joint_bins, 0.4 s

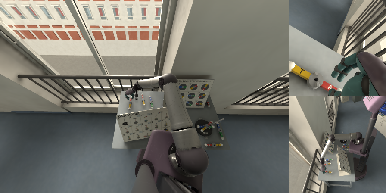R joints -31 83 25 59 21 33 -90, 413 495 52, -8 -3 -100, -28 96 0, 21, tips 15 29 124, 24 65 125, 6 65 125, -10 40 66, -22 39 60. Torso joints 832. Base. Camera 6 180 921, 47 18 -86, 36 -93 0

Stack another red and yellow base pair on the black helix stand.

127 140 128 117 126 130 124 57 128 128 128 128 128 128 128 128 128 128 128 128 128 128 128 128 128 128 128
